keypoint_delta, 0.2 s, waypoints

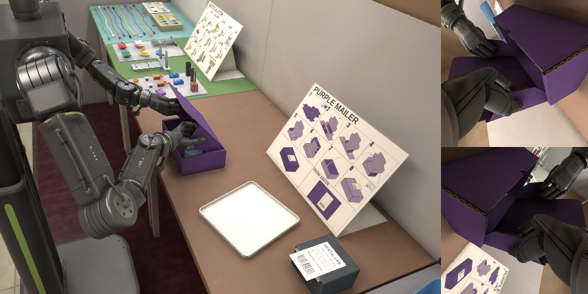R -19 679 959, 96 21 19, -19 0 98, 0, tips 10 33 103, 18 44 104, 3 45 104, -10 45 102, -21 42 91. L -102 680 1147, 84 22 49, -51 0 86, 0, tips 13 -30 104, 18 -41 104, 3 -41 103, -10 -45 101, -23 -40 91. Base. Camera 807, 4 59 80, 100 -6 0

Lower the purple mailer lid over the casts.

R489529491500492510499492509t507517492i499491496m500499499r500498499l496502501 L489529493503490502503490502t501484494i499511494m500501499r500500500l500500500 B500500500
